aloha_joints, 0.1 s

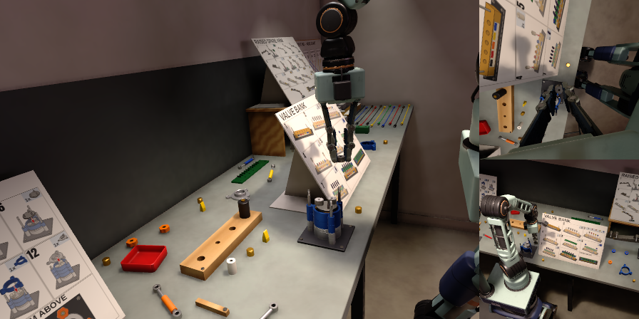R joints -57 6 -57 137 7 40 62, 332 5 174, 0 -2 -100, -92 -39 1, 16. Torso joints 392. Base. Camera 167 706 411, 50 -80 -31, -86 -49 -12
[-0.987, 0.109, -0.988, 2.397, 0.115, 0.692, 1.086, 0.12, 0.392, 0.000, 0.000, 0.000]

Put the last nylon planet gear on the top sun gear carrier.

[-1.057, 0.128, -0.902, 2.368, 0.157, 0.701, 1.146, 0.00, 0.392, 0.000, 0.000, 0.000]
